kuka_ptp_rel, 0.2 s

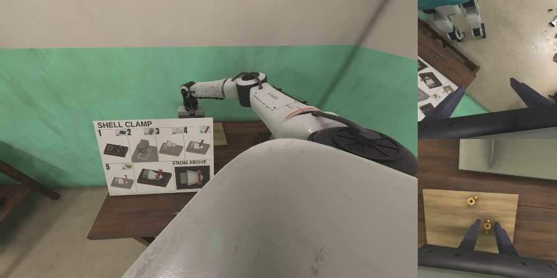R joints 81 49 -101 50 -83 73 -128, 554 -479 28, 0 0 -100, 78 62 0, 40. L joints 116 40 -97 95 -69 98 -124, 461 191 307, 0 0 -100, 0 100 0, 128. Torso joints 385. Base. Head -52 44. Camera 121 -65 558, 44 -57 -69, -79 -62 0

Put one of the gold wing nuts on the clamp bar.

R: PTP_REL {A1 -0.05, A2 -0.10, A3 0.02, A4 -0.20, A5 0.07, A6 0.03, A7 -0.13}
R: GRIP(0.0)
